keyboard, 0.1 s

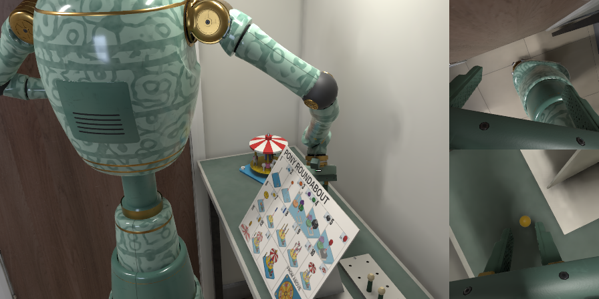R 258 807 1178, 0 90 -43, -100 0 1, 31. L -427 689 1431, 7 98 20, 95 0 -31, 110. Base. Camera 866, -2 46 89, 100 4 0

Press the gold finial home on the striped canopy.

R> a1 f9 s4 x4
